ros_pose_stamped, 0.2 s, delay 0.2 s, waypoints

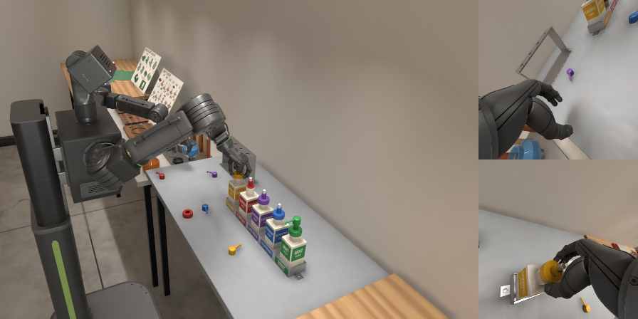R 538 -133 157, 0 0 -100, 72 -70 0, 39, tips 12 13 104, 20 64 105, 5 64 106, -8 33 49, -18 33 44. L 453 269 89, 0 0 -100, -87 50 0, 45, tips 12 -11 104, 20 -68 105, 5 -68 106, -8 -34 55, -18 -33 50. Base. Camera -46 -1177 829, 43 78 -45, 88 -47 4
right_pose: {position: {x: 0.5381, y: -0.1325, z: 0.1567}, orientation: {x: -0.921, y: -0.389, z: -0.001, w: 0.000}}
right_gripper: {position: 0.0389}
right_thumb: {thumb_x: 0.0122, thumb_y: 0.0126, thumb_z: 0.1042}
right_index: {index_x: 0.0203, index_y: 0.0638, index_z: 0.1054}
right_middle: {middle_x: 0.0050, middle_y: 0.0644, middle_z: 0.1055}
right_ring: {ring_x: -0.0081, ring_y: 0.0334, ring_z: 0.0487}
right_little: {little_x: -0.0185, little_y: 0.0331, little_z: 0.0437}
left_pose: {position: {x: 0.4535, y: 0.2688, z: 0.0893}, orientation: {x: 0.501, y: -0.866, z: 0.000, w: 0.001}}
left_gripper: {position: 0.0449}
left_thumb: {thumb_x: 0.0124, thumb_y: -0.0106, thumb_z: 0.1042}
left_index: {index_x: 0.0199, index_y: -0.0681, index_z: 0.1052}
left_middle: {middle_x: 0.0054, middle_y: -0.0682, middle_z: 0.1055}
left_ring: {ring_x: -0.0083, ring_y: -0.0336, ring_z: 0.0552}
left_little: {little_x: -0.0178, little_y: -0.0330, little_z: 0.0498}
base: {forward: 0.0000, left: 0.0000, turn_left: 0.000}

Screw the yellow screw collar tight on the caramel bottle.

right_pose: {position: {x: 0.5395, y: -0.1303, z: 0.1576}, orientation: {x: -0.847, y: -0.532, z: 0.000, w: 0.000}}
right_gripper: {position: 0.0464}
right_thumb: {thumb_x: 0.0124, thumb_y: 0.0098, thumb_z: 0.1042}
right_index: {index_x: 0.0194, index_y: 0.0691, index_z: 0.1054}
right_middle: {middle_x: 0.0052, middle_y: 0.0687, middle_z: 0.1055}
right_ring: {ring_x: -0.0082, ring_y: 0.0344, ring_z: 0.0527}
right_little: {little_x: -0.0175, little_y: 0.0331, little_z: 0.0466}
left_pose: {position: {x: 0.4535, y: 0.2689, z: 0.0895}, orientation: {x: 0.501, y: -0.866, z: 0.000, w: 0.001}}
left_gripper: {position: 0.0450}
left_thumb: {thumb_x: 0.0125, thumb_y: -0.0104, thumb_z: 0.1041}
left_index: {index_x: 0.0199, index_y: -0.0676, index_z: 0.1052}
left_ring: {ring_x: -0.0083, ring_y: -0.0336, ring_z: 0.0550}
left_little: {little_x: -0.0179, little_y: -0.0330, little_z: 0.0492}
base: {forward: 0.0001, left: 0.0003, turn_left: 0.000}
